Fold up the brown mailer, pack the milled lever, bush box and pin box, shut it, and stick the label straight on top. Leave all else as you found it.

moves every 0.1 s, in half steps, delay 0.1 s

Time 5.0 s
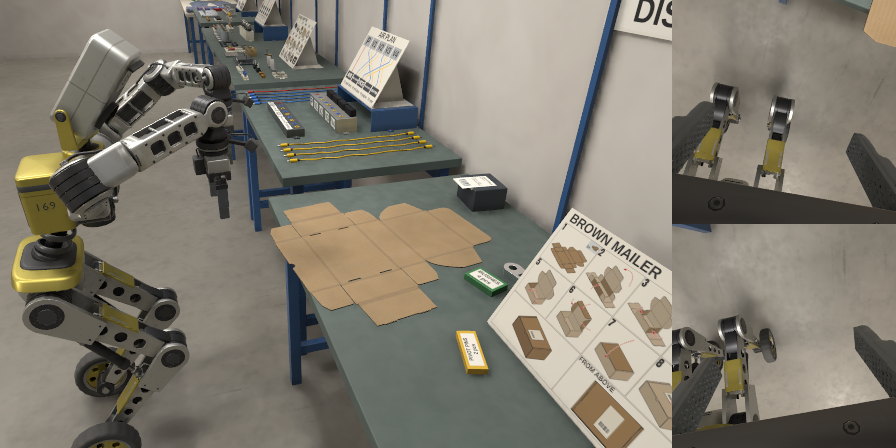C529 R433630507500600500537500407110e383595459 L421630583500600500537500407110e370587632

hold
B497500497
B488500488
B476500476
R496498497 B465501465
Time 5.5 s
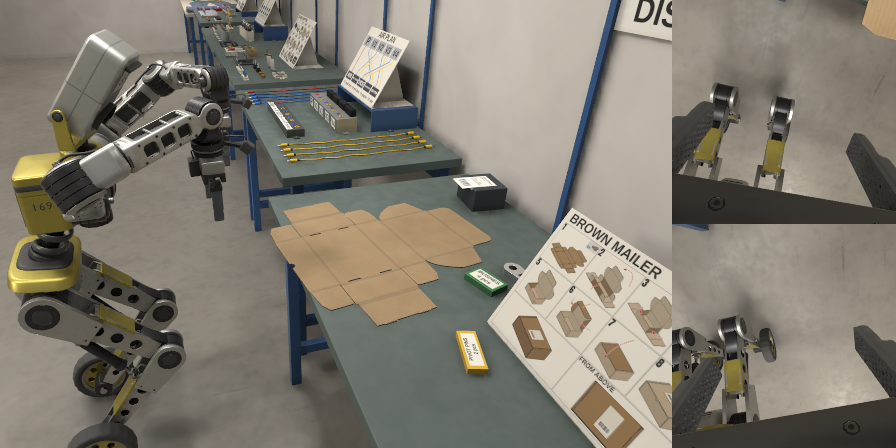C529 R428630503500600500535500406110e379595457 L419630580500600500535500406110e369587631

R496498497 B455502456
L498500498 B447503448
B441503442
R498500498 B438503437
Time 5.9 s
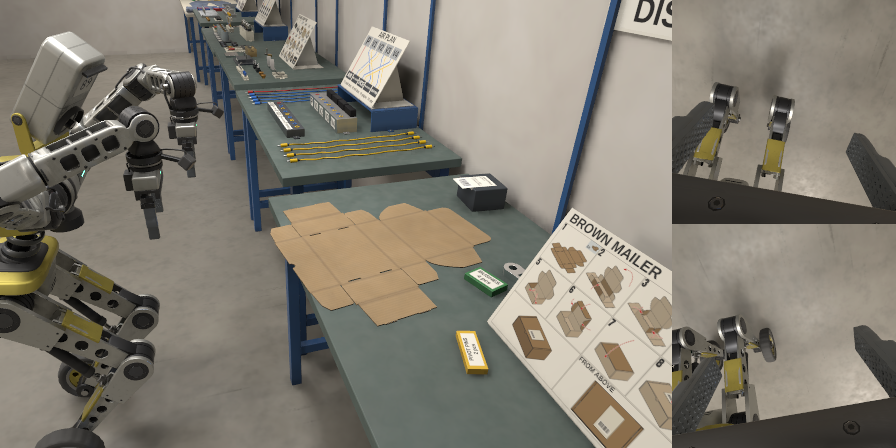C529 R398630482500600500521500402110e347595445 L400630559500600500521500402110e359587618

B436504436
B436504436
B439504439
B444503444
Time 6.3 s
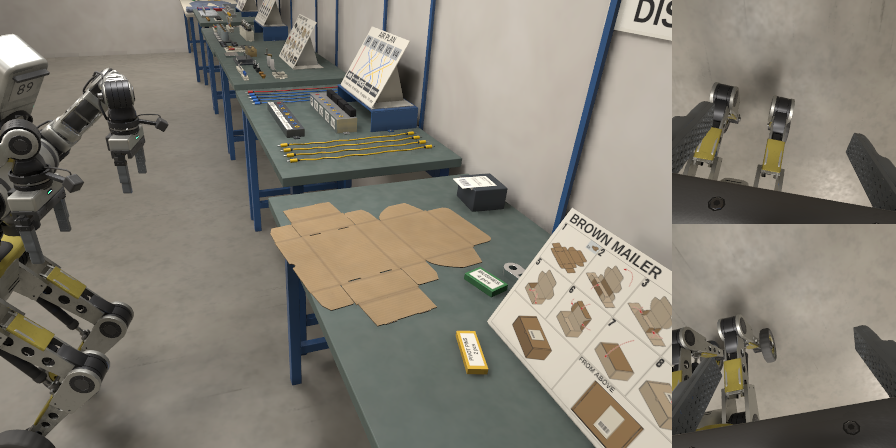C529 R353630460500600500501500400110e296596434 L370630536500600500501500400110e342587602

L502500500 B451503450
B460502459
B470501469
R504500503 B480500480
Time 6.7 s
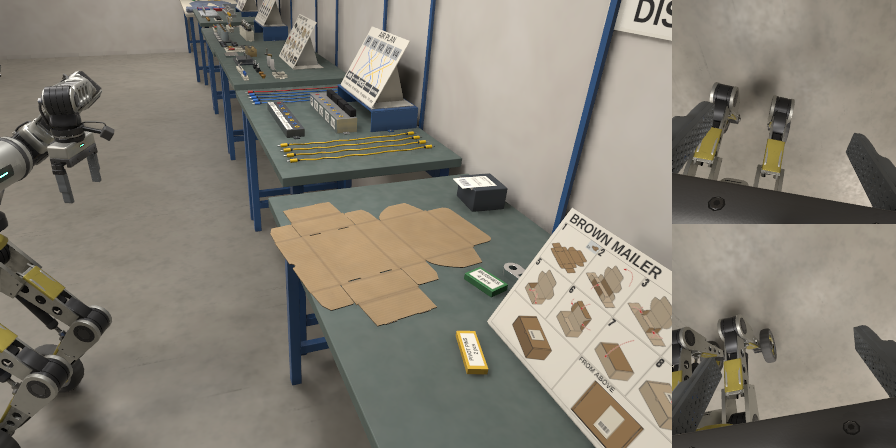C529 R318630451501600500487500401110e255596433 L346629523500600500487500401110e327587592

L504502503 B492500491
R504500501 B503500495
B514500491
B524499482
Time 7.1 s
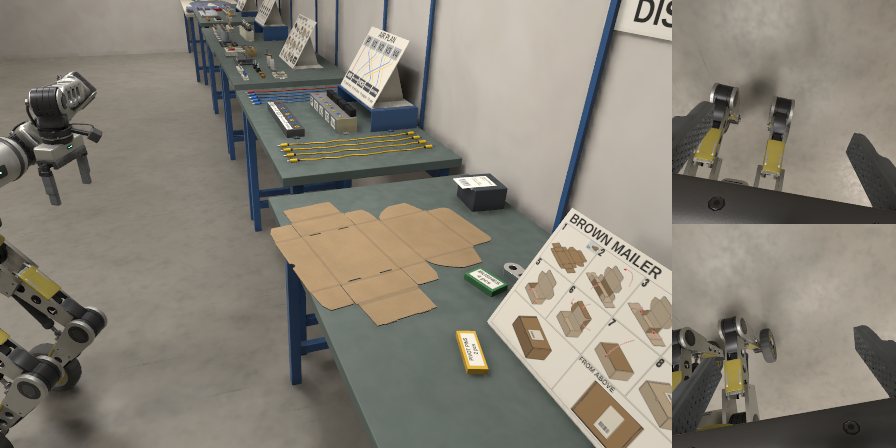C529 R313629449500600500484500401110e245595434 L343630521500600500484500401110e324587590

B533499474
L500500498 B541499467
R500502500 B548498461
B554498456
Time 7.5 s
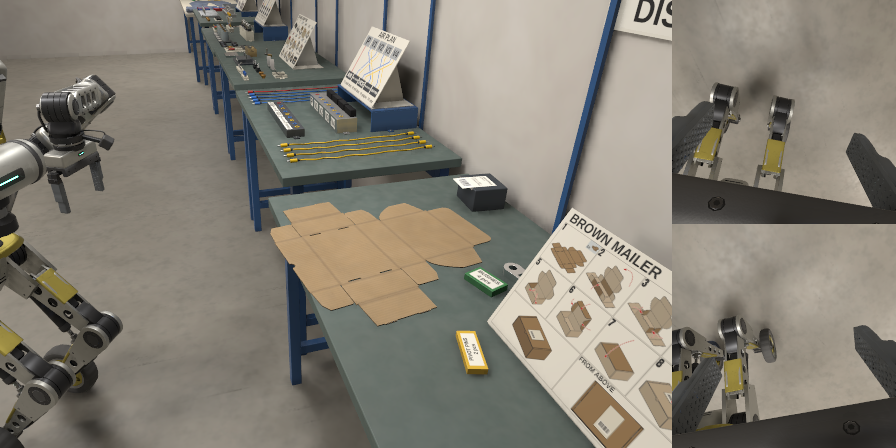C529 R320629441500600500475500403110e250595432 L355629509500600500475500403110e340587581

B560497452
R500500500 B564497449
B566497448
B566497447
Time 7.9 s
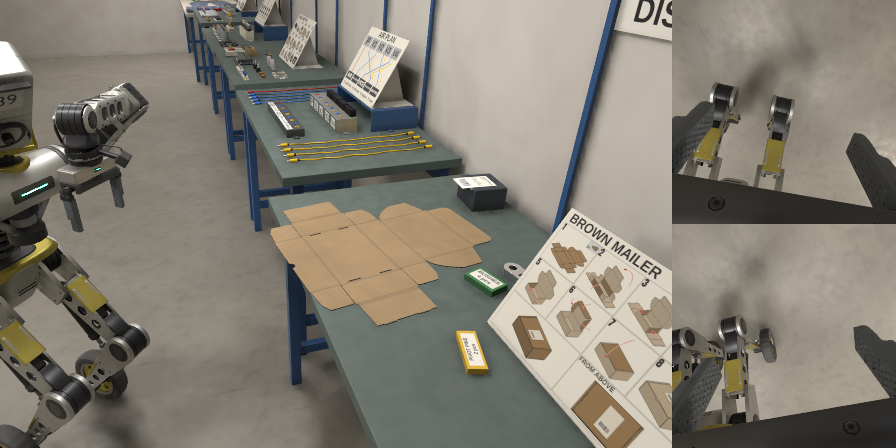C529 R328630425500600500461500408110e258596427 L373629487500600500461500408110e368587561

B566497447
B564497449
B559497453
B554497457
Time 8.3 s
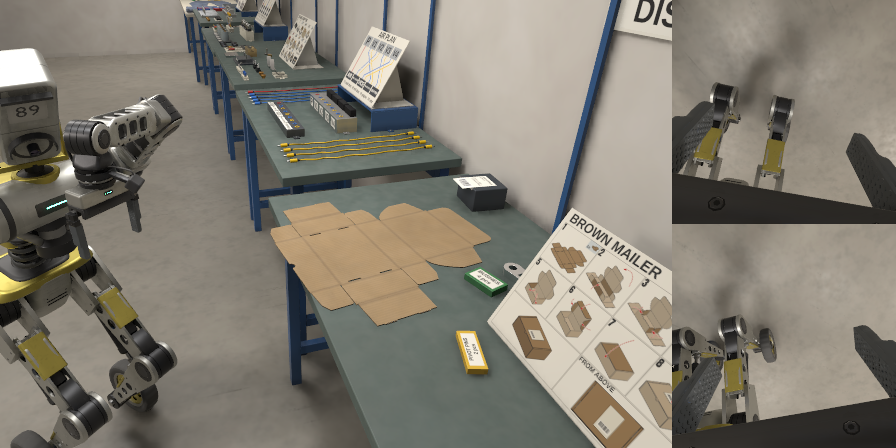C529 R334630407500600500447500415110e265596420 L389630461500600500447500415110e396587535

B548498462
B540499467
B532499474
B523500482
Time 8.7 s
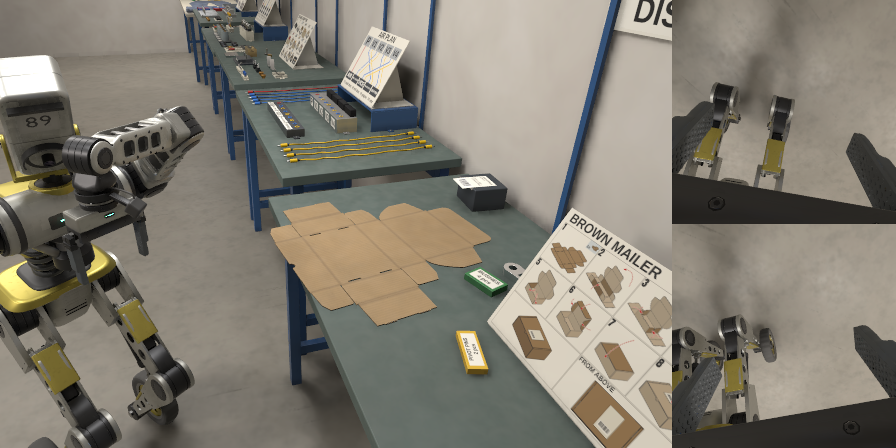C529 R337630394500600500438500422110e270596414 L397630442500600500438500422110e413587513

R502500500 L500500500 B513500490
B505500498
B504500507
B510500516
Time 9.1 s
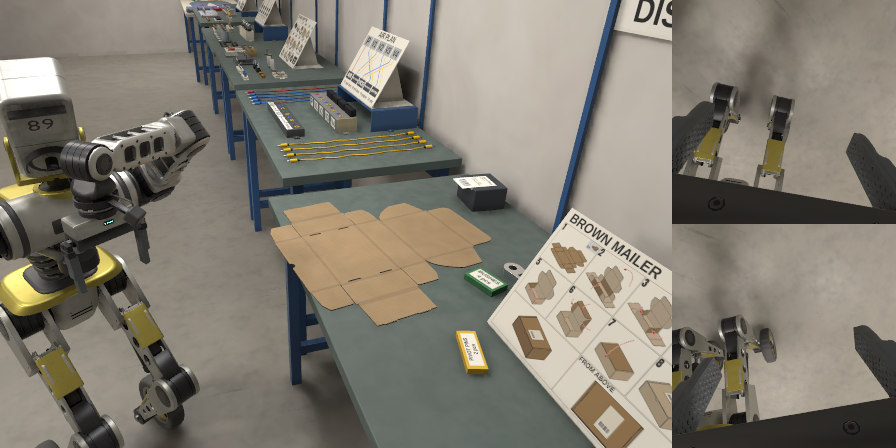C529 R338630390500600500436500423110e272595412 L399629437500600500436500423110e418587505

B519501525
L504502501 B526501533
B532501541
R502500500 L502500500 B538501549
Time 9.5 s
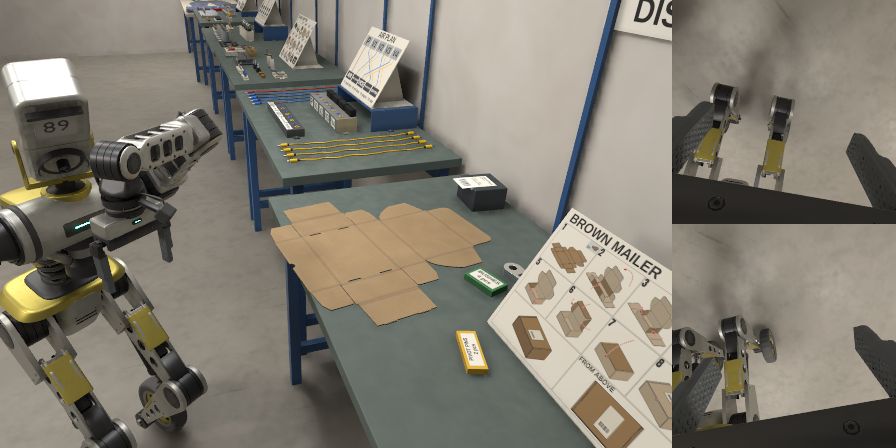C529 R356630386500600500443500418110e285595403 L413630438500600500443500418110e425587507

B543502556
B547503563
R502500500 B551503568
B554504572
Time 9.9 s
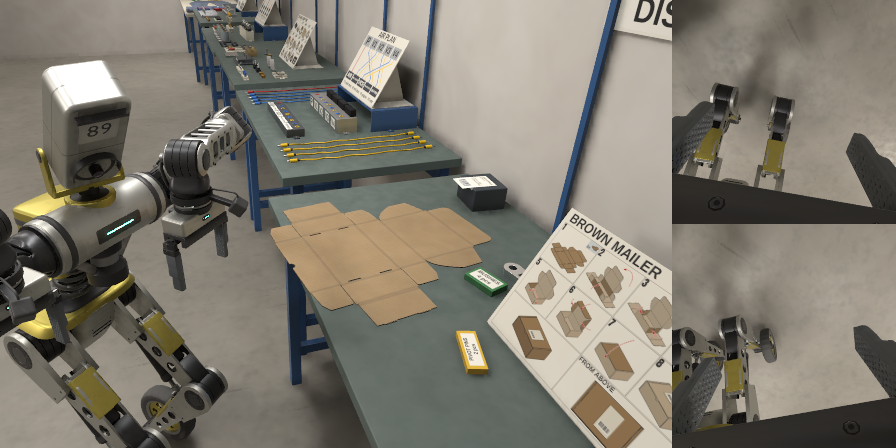C529 R395630381500600500458500409110e320595386 L442630442500600500459500409110e440587512

L502500500 B557504576
B559504578
B559504580
B560505580
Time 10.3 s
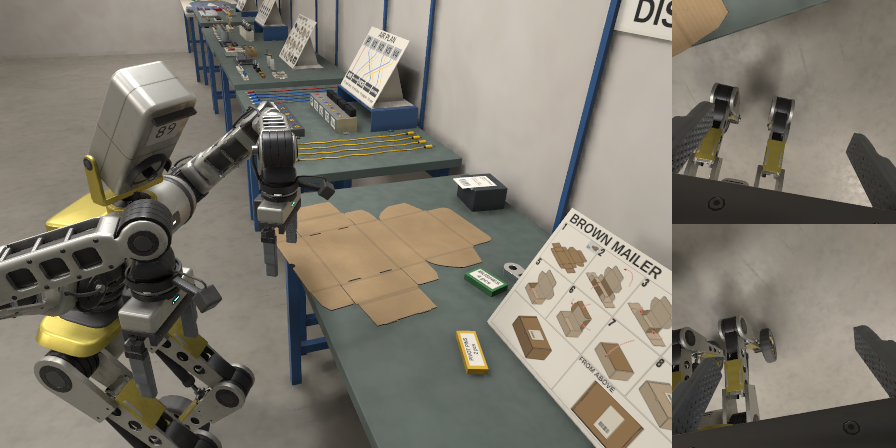C529 R446630384500600500481500402110e371595372 L478630455500600500481500402110e459587522

R500498502 B559505579
B558504578
B556504575
B553504571
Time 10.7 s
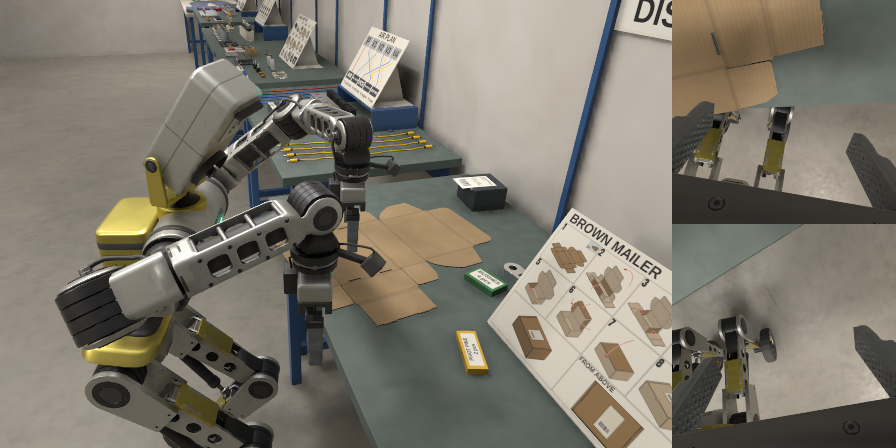C529 R496630401500600500505500400110e427595371 L510630477500600500505500400110e475587538

B550503567
B546502561
B541502554
B535502547
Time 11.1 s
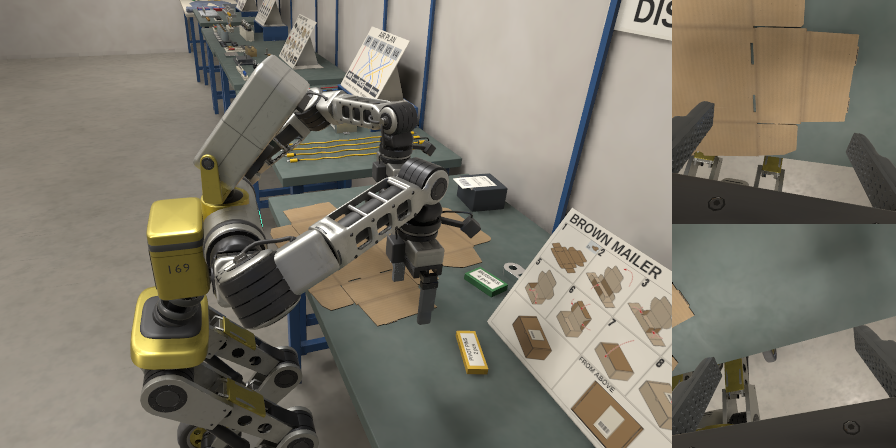C529 R534630423500600500525500403110e474595381 L532630500500600500525500403110e486587554

B529501540
R498500498 L498500498 B523501532
B517500523
B510500513
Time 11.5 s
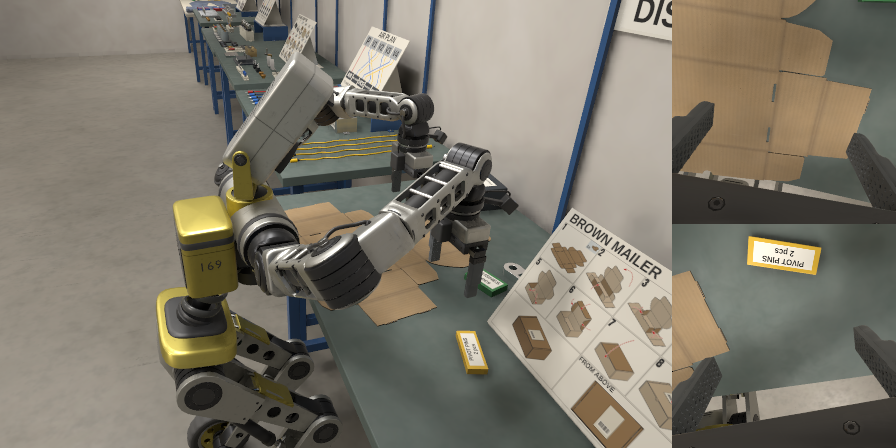C529 R553630439500600500536500407110e500595391 L542630516500600500536500407110e491587565

R498500498 L498498498
L498498498
R498498498
hold
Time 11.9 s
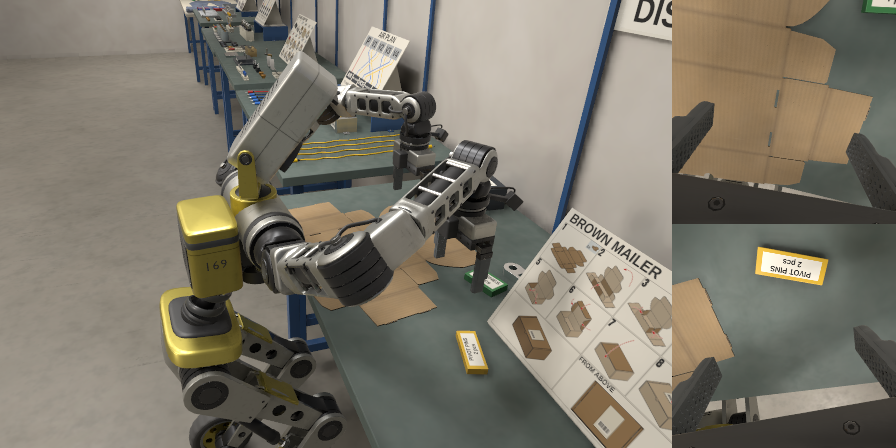C529 R554630441500600500537500407110e505595393 L543629517500600500537500407110e491587567

R500500500
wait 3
R500502498
R503504492502504498500
R506508487505508497500e492512488
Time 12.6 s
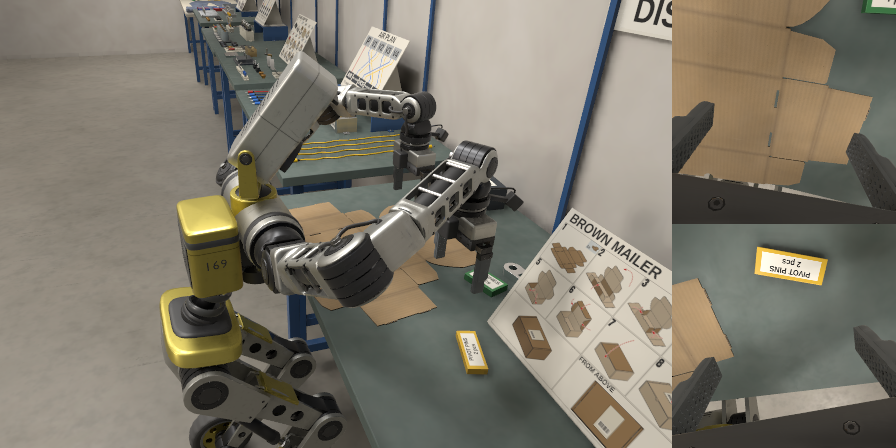C529 R555630441500600500537500407110e505596393 L543629517500600500537500407110e492587567

R509514481507510495500e489518484
R512518478509512493500e487526480
R516524476511514494500e486534475
R516530476513516494500e488540476
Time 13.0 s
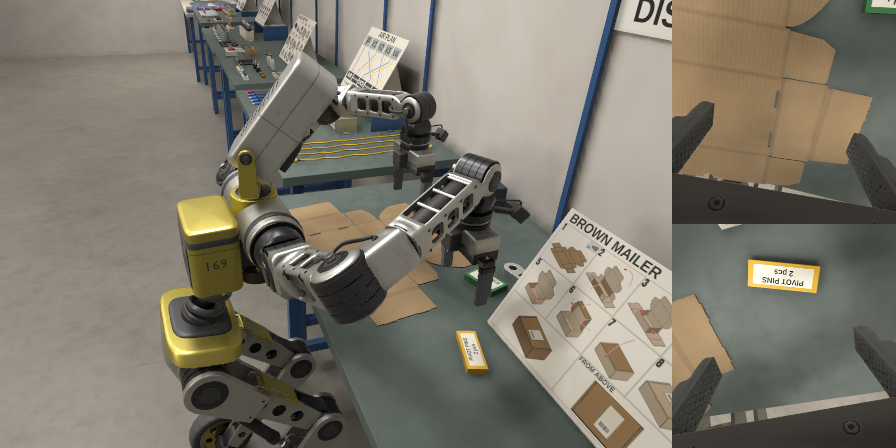C529 R557633436505600506529505404110e502600389 L543629517500600500537500407110e492587567

R520536479514516492500e490548476
R523542486515514492500e494554477
R525546496517512493500e499558480
R527548509517510493500
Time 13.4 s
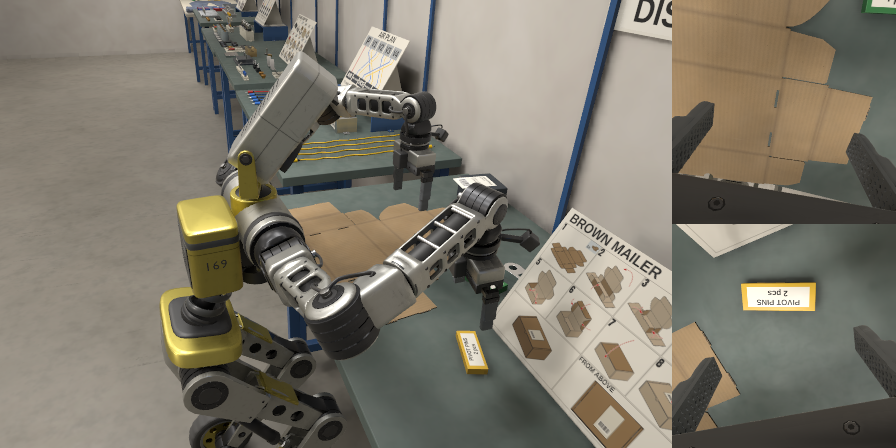C529 R562642432511598517518515403110e500611384 L543629517500600500537500407110e491587567

R529548521517506493500e515560492
R529546533515504492500e523562498
R529542545515500492500e526558500
R529536558514496490500e531550509
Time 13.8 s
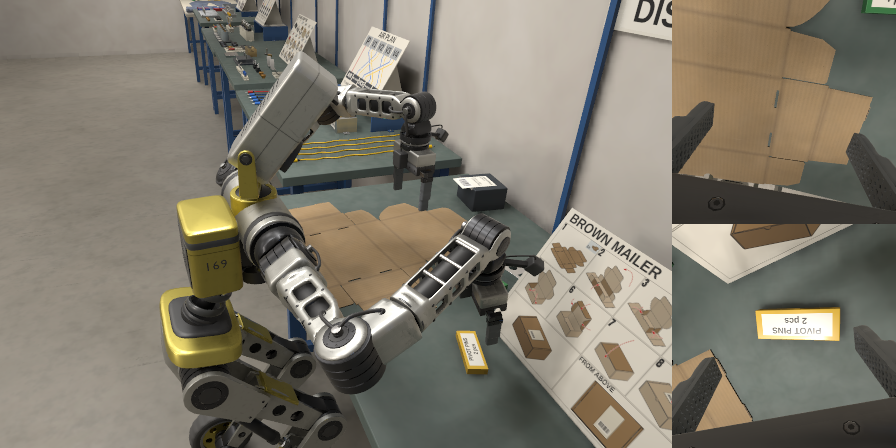C529 R568652438518594529515526405110e503624382 L543630517500600500537500407110e492587567

R527530565512494490500e536544514
R524524571512494492500e539536519 Le500498498
R520514572510492490500e539524521
R517506578506490487500e543518523
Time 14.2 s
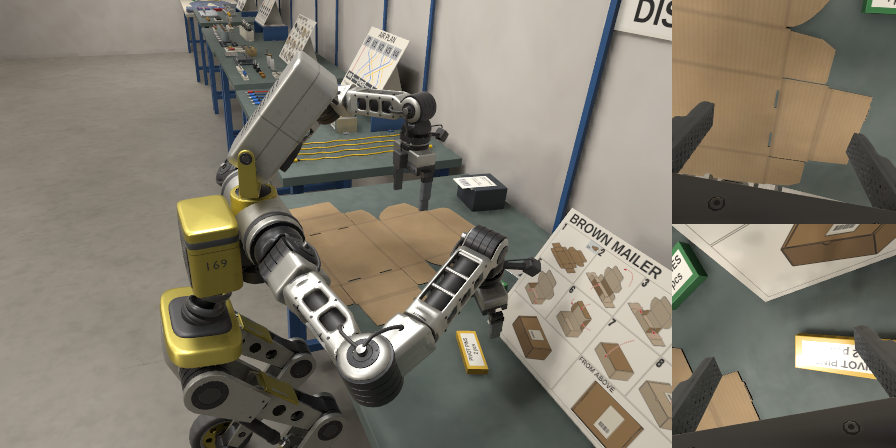C529 R574658452522590538521534408110e511634385 L543630517500600500537500407110e491586567

R512506571506490489500e538512525
R510502561504490490500e533508522
R506500550503490492500e529502521
R504498539503494492500e520498516
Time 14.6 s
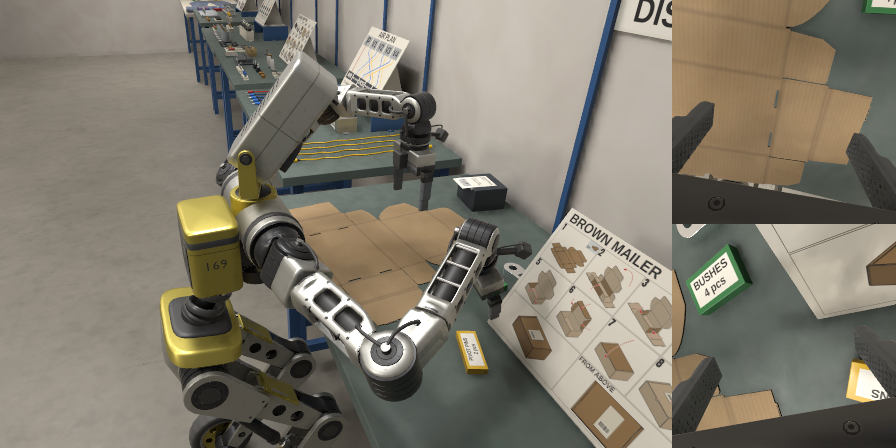C529 R577659467526587543531534411110e520637390 L543629517500600500537500407110e491586567

R501498529501496494500e511500508
R501498518501496496500
hold
hold
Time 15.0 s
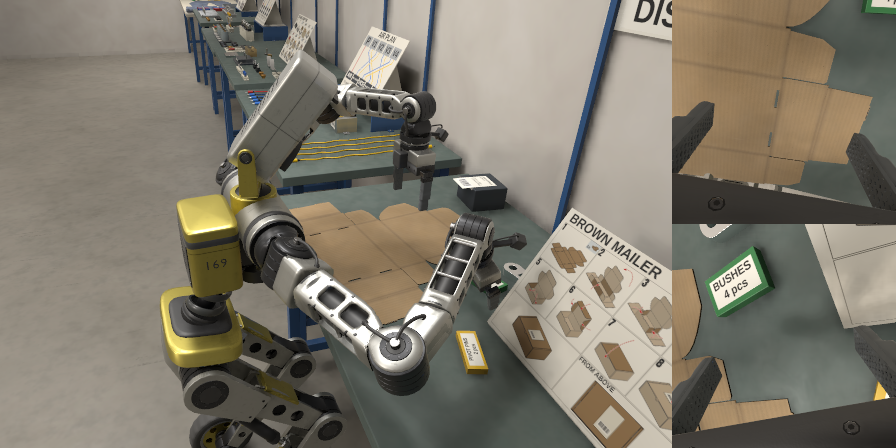C529 R577659473528585545535534413110e523637393 L543629517500600500537500407110e491586567

hold
hold
R529500523489526504463
R557498544477554506500
R568496556473564504500
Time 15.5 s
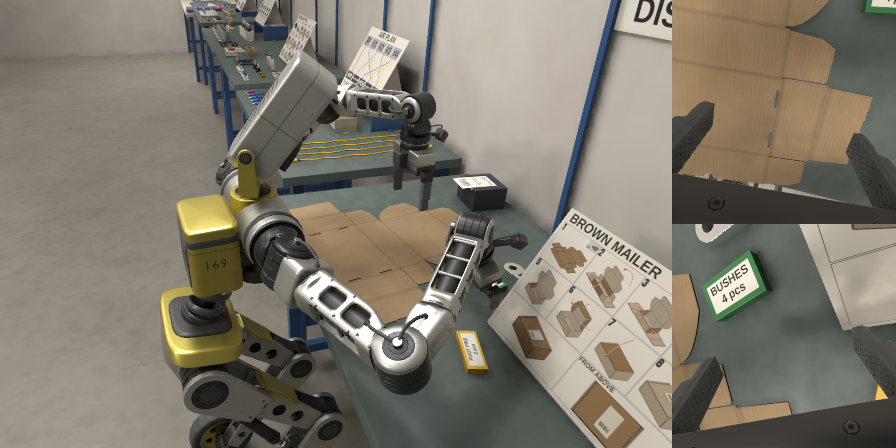C529 R579659474530587540528532409093e527638396 L543629517500600500537500407110e491586567

R568496554475564502500e583482624
R568496554476564498500
R568496554475564494500e553464631
R566494554475564490500e536454634 Le502498502
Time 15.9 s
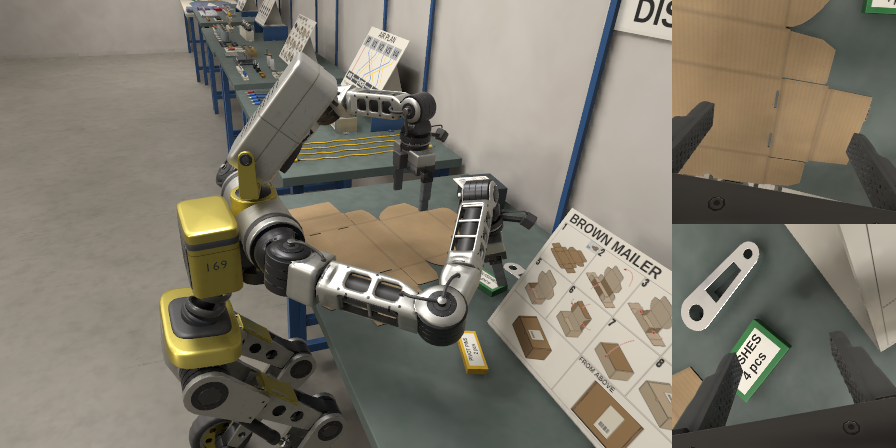C529 R594658486538592506481514403073e545636423 L543630517500600500537500407110e491587566

R566494552478562486500
R557496544480552484500
R547498536484542487500
R541500533486538487500
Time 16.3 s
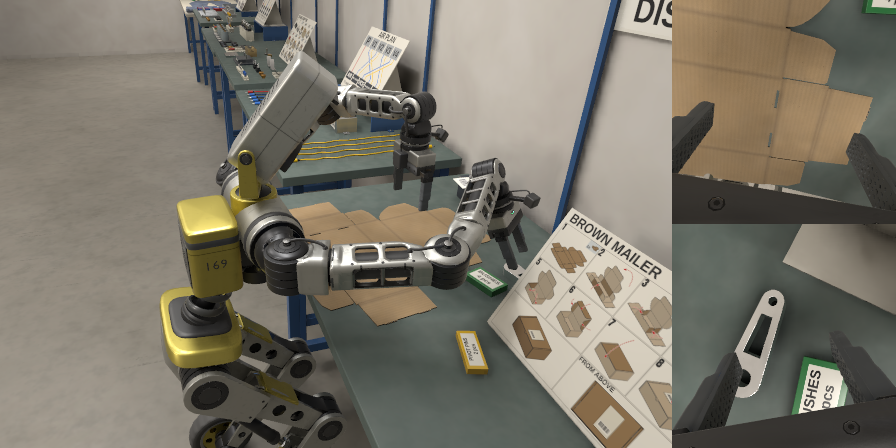C529 R608658497540587472441501419073e551628452 L543630517500600500537500407110e492587567

R530518525488530488500
R520536516493518491500
R511532506497508495500
R504514503
